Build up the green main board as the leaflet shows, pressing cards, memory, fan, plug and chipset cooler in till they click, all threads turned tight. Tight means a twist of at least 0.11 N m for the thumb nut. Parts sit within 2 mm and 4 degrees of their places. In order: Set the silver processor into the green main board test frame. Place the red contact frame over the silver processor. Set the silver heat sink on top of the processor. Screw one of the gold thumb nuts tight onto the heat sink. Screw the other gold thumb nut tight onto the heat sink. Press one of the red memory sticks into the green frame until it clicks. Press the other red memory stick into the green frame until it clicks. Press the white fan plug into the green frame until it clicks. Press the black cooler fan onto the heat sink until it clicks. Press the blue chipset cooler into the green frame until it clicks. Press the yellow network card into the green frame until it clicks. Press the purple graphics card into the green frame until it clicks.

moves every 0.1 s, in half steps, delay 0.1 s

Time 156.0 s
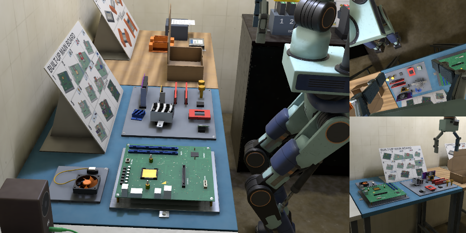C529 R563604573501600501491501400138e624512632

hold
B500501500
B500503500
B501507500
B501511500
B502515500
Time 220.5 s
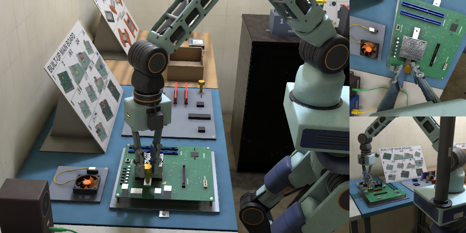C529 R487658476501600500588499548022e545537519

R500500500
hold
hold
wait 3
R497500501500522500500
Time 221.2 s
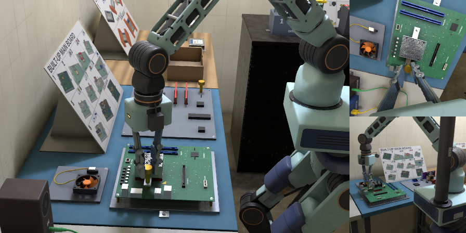C529 R487658476501600500588499548022e545537519

R500500500500548500500
R500500500500570500500
R500500500500586500500
R502500501500592500500
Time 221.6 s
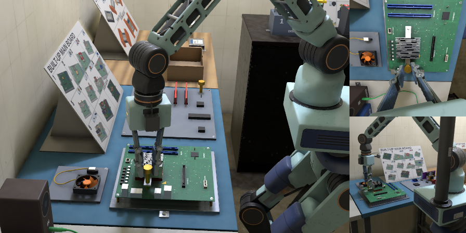C529 R487658476500600500600500510022e547537516

R502500501500590500500
R502500501500580500500
R503500499500562500500
R503500499501534498500
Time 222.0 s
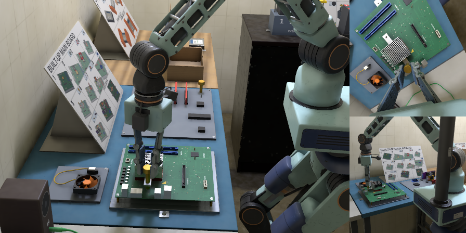C529 R487658476500600500587500450022e550536511

hold
R504500500498500499500
hold
hold
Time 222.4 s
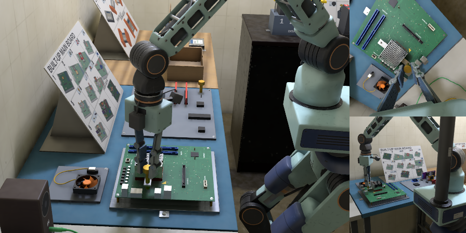C529 R487658476500600500581500441022e550536511

R503498499501500498500
R503498499501500498510
R503498499501498498508
hold
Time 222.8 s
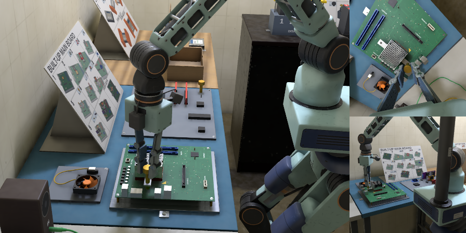C529 R487658476500600500581500441022e550536511

R500500500
hold
R500494500
R501488498
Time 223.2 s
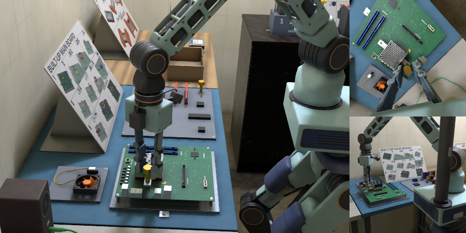C529 R488658476501600500581500442030e550536511

R501486498
R501488498
hold
hold
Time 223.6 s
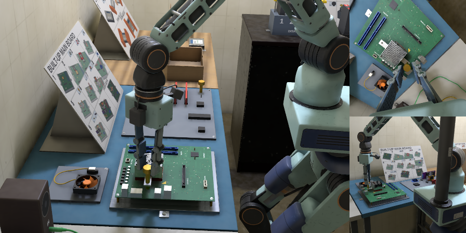C529 R488655475500600500581500442030e551535511

R498500499
hold
R500500500
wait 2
R498500503
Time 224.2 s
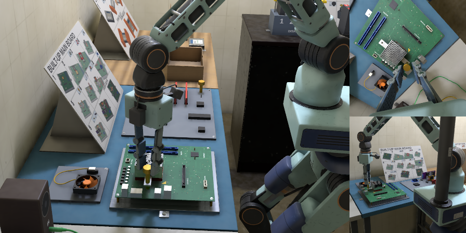C529 R488655475501600500581500442030e551535511

R497500505500496500500
R497500505500474500500
R499500502500446500500
R499500502499420502500
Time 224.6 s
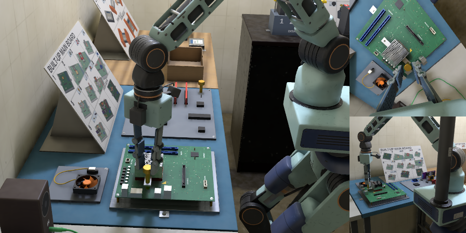C529 R487655476501600500591500459030e550536513

R500500500499404502500
R500500500500400500500
R500500500502398501500
R499500502502396501500
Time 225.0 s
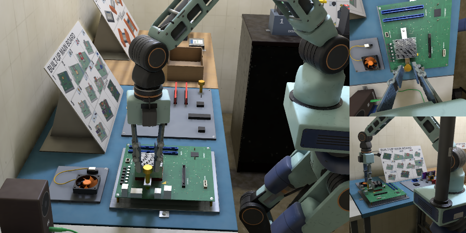C529 R487655476500600500598500522030e548536518

R500500500500398500500e488504521
R500500500500400500500
R500500500500398500500
R499500502500398500500
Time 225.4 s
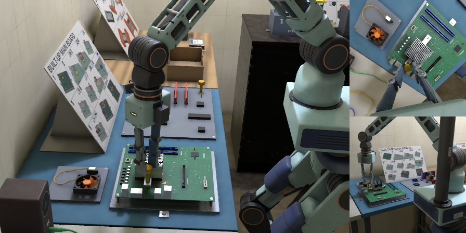C529 R487655476500600500547500588030e544537524

R499500502500396500500
R500500500502398501500
R500500500502400501500
R500502500500412500500
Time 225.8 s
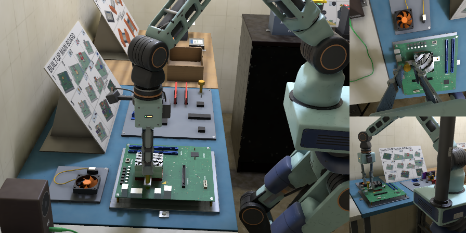C529 R487655476500600501473500596030e540539529

R499500502500430500500
R500500500500460500500
hold
hold
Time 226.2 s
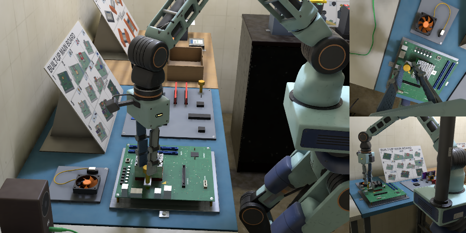C529 R487655476500600500442500581030e539541532

hold
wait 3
R503500499
R503500499500500500489
hold
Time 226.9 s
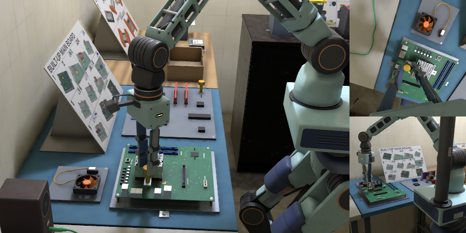C529 R487655476500600500443500582030e539541532

hold
R499500502
hold
hold
R499500502500528500500
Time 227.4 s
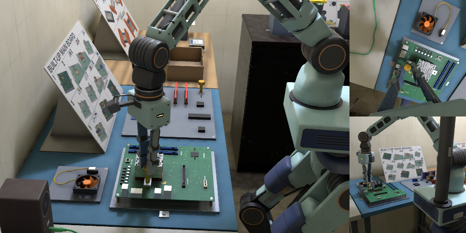C529 R488655475500600500442500582022e539541532

R499500502500558500500
R499500502500582500500
R499500502500600500500
R500500500500606500500
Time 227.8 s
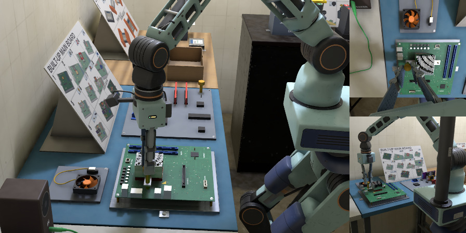C529 R488655475500600500485500599022e540539529

R499500502500608500500
R499500502500606500500
R499500502500606500500e521490468
R500500500500606500500
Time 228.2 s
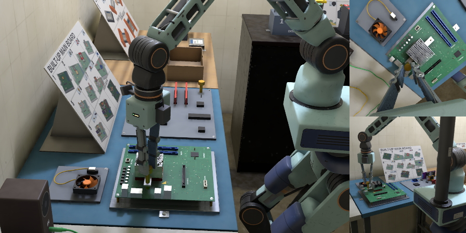C529 R488655475501600500561500579022e544537524

R500500500500608500500
R502500501500608500500
R502500501500606500500
R502500501501608498500
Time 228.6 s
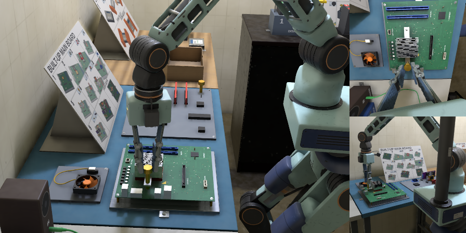C529 R487655475500600500599500511022e548536518

R502500501499606497500
R502500501499606497500
R503500499501608498500
R503500499501608498500
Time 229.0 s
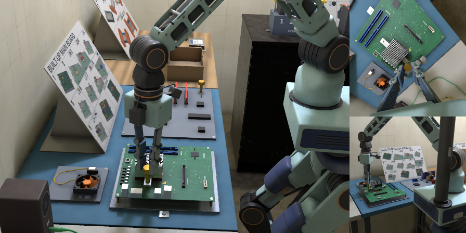C529 R487655476500600500570500429022e552535511

R503502499498606499500e517502468
R503502499498608499500
R504502498499606497500
R504502498499606497500
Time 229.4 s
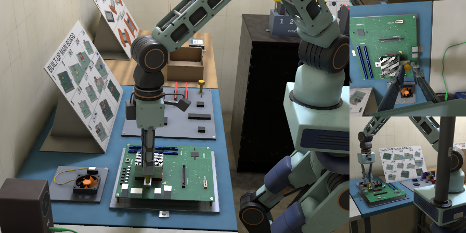C529 R487655476500600500508500400022e554536506

R504502498499606497500
R504502498499608497500
R505502496499606497500
R505502496501606498500
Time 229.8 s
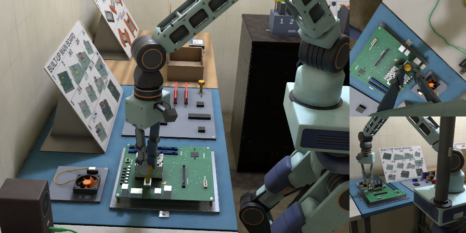C529 R487655476500600500434500425022e557537500

R505502496501606498500
R505502496499606497500e516514465
R505504496499606497500
R505504496499606497500
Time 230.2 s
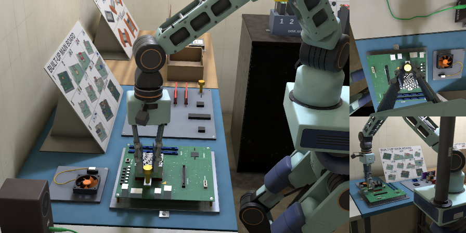C529 R487655476500600500400500495022e560539494

R503504495499606497500
R503504495499608497500
R503504495499604497500
R503504495499590497500
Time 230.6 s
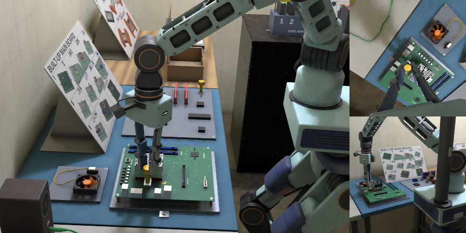C529 R487655476500600500426500568022e564542488

R503504495499570497510
R503504495499540497508
hold
R501502498500502500500
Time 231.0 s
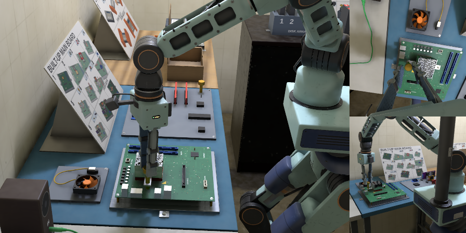C529 R487655476500600500461500592031e565545484

R502500501500496500500
R502500501500472500500
R500500500500444500500
R497500501499418502500
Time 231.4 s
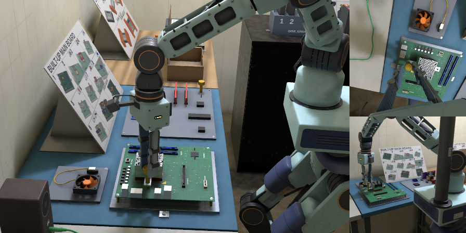C529 R488655476501600500449500586031e565544484

R498500499499400502500e489486522
R502500501502396501500
R500500500501394503500
R499498502499392502500
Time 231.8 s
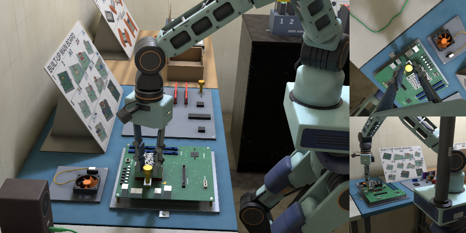C529 R488656475500600500402500521030e562540490

R499498502500392500500
R500500500500394500500
R500500500500392500500
R499498502499394502500
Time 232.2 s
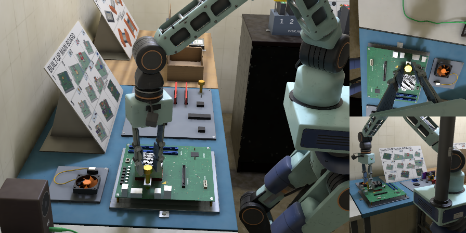C529 R488656476501600500418501443030e559538497

R498498499499394502500
R500500500500394500500
R500500500502392501500
R499500502502392501500
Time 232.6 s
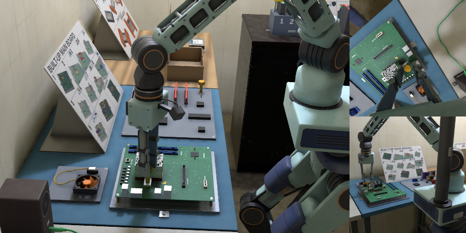C529 R487655476500600500483500401030e555536504

R500498500500394500500
R500500500500394500500
R500500500499396502500
R500500500500396500500
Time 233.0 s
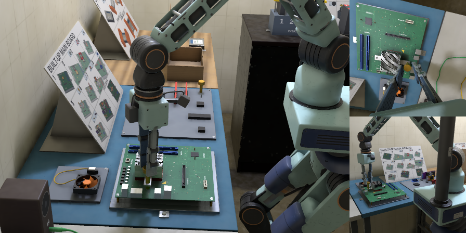C529 R488655476500600500551500414030e553535508

R499500502500394500500e488500521
R499500502500392500500
R502500501502394501500
R500500500502394501500
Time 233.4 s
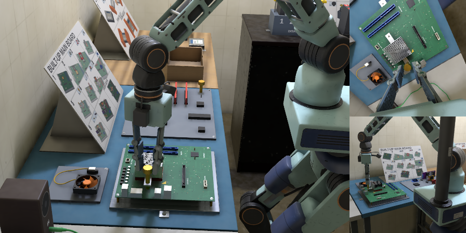C529 R487655476501600500597500476030e550535513

R500500500500392500500
R499500502500392500500
R499500502500394500500
R500500500500392500500
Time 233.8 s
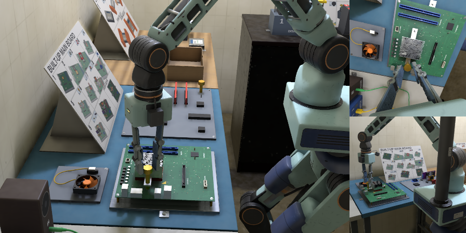C529 R487655476501600500579499561030e546536521

R500500500500392500500
R502500501500394500500
R500500500500396500500
R499500502499394502500
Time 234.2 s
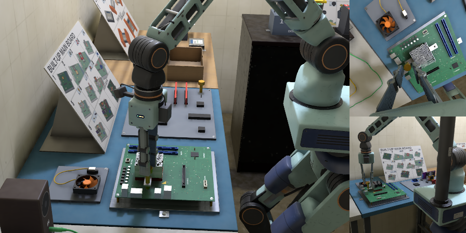C529 R488655476501600500512500599030e542538527

R499500502500394500500
R500500500500410500500
R498500499500430500500
R502500501500460500500
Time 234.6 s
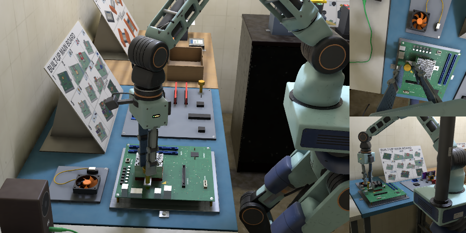C529 R487655476500600500452500588031e539540531

hold
hold
R500500500500502500488
hold
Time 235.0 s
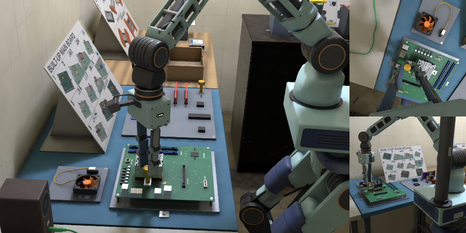C529 R488655476501600500442500582030e539541532

hold
hold
hold
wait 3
R499500502500528500500
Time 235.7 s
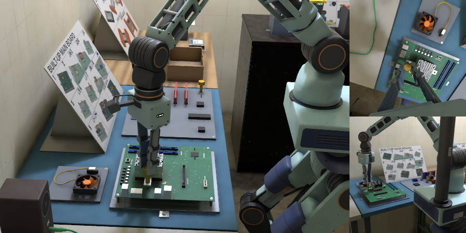C529 R488655476501600500443501582022e539541532

R499500502500558500500
R499500502500582500500
R499500502500598500500e521488468
R499500502500606500500
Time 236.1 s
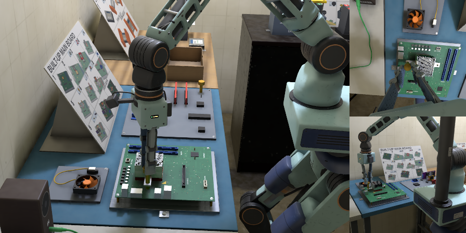C529 R488655475501600500476500597022e540539530

R499500502500608500500
R499500502500608500500
R499500502500608500500
R499500502500608500500
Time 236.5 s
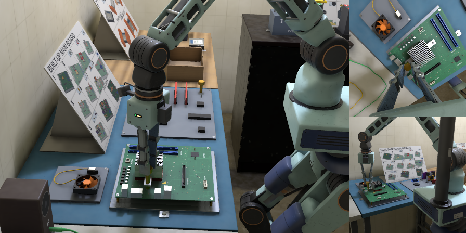C529 R488655475500600500561500579022e545537522

R499500502500608500500
R501500503500608500500
R501500503500606500500
R501500503501606498500
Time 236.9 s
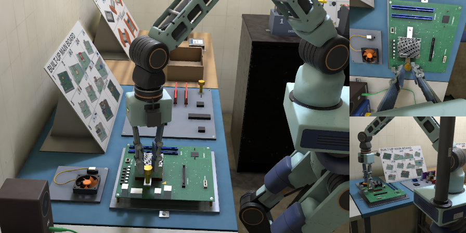C529 R487655475500600500599500511022e548536517

R502500501501608498500
R502500501501608498500e518498466
R503500502499608497500
R504500500499608497500
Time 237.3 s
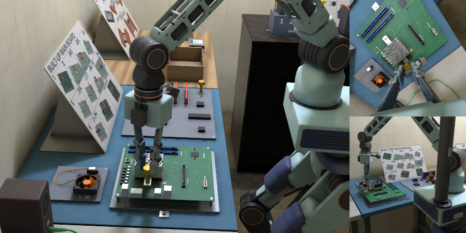C529 R487655476500600500578500437022e552535510

R504500500499608497500
R504502500499608497500
R505502499499608497500
R505502499499606497500
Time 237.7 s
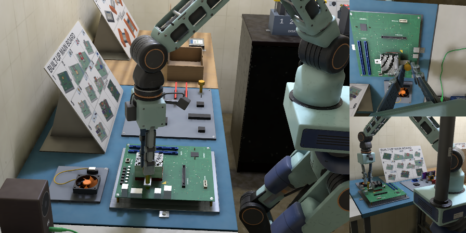C529 R487655476500600500508500400022e555536505

R505502499499606497500
R507502497499608497500e518508466
R505502496499608497500
R505502496499606497500
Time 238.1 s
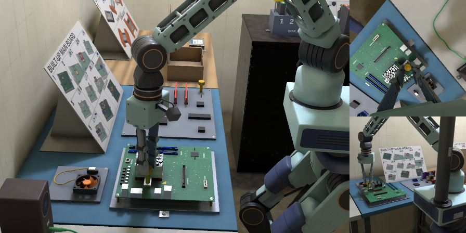C529 R487655476500600500435500424022e558537499

R505502496499608497500
R506502494499608497500
R506502494501606498500
R504504493499608497500
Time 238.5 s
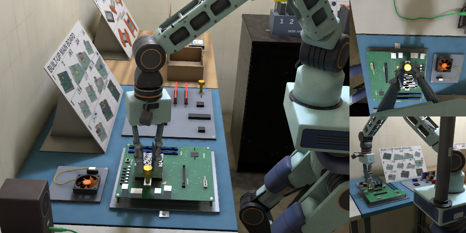C529 R487655476500600500400500494022e561539493

R504504493499606497500
R504504493499608497500e515520463
R504504493499606497500e515522463
R503504495499592497500
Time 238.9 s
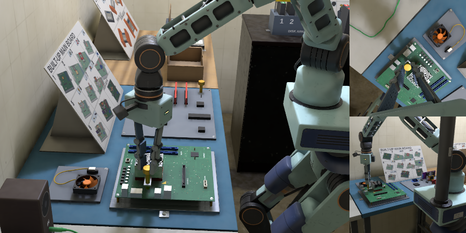C529 R487655476500600500420500560022e564542488

R503504495499572497510
R503504495499540497509
hold
R500500500500502500500
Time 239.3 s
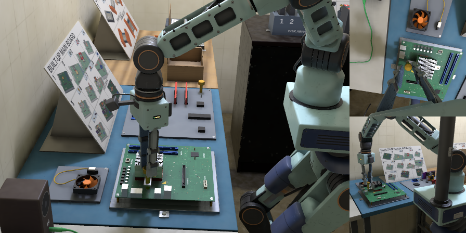C529 R487655476500600500460500592033e565545483

R500500500500496500500
R501500498500472500500
R500500500499444502500
R499500502499418502500
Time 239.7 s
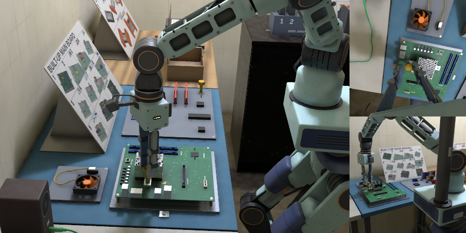C529 R488655475501600500449500586031e565543485

R499500502500402500500
R498498499502396501500
R500498500501392503500
R500498500499392502500
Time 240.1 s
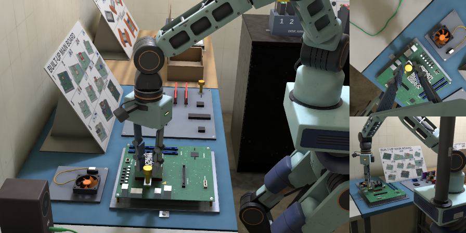C529 R487656476500600501404500530031e562540491

R499500502500394500500
R500500500500394500500
R500500500499392502500
R500498500499394502500e490492524
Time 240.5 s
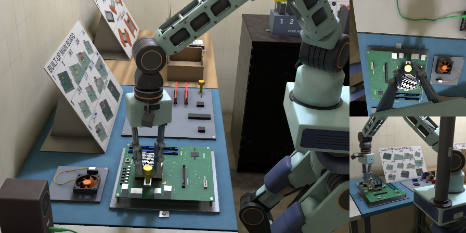C529 R488656476500600500412501452031e558537498

R500498500500394500500
R500500500500394500500
R499500502500394500500
R499500502502394501500
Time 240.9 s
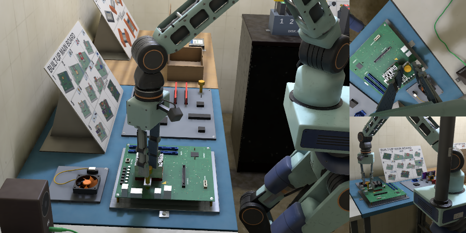C529 R487655476501600500474500404031e555536503

R500498500501394503500
R500498500499392502500
R499500502500394500500
R500502500500394500500
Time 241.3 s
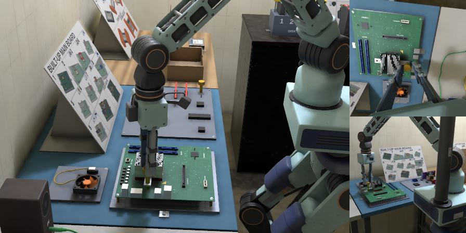C529 R488655476500600500551500414031e552535509

R500500500500394500500
R499498502502394501500
R499500502502394501500
R500502500500394500500
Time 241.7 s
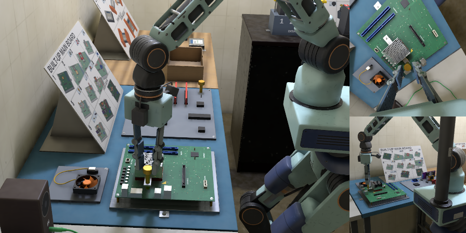C529 R487655476500600500597500476031e549536515

R500500500500394500500
R500500500500392500500
R500500500500394500500e488502521
R499500502500394500500
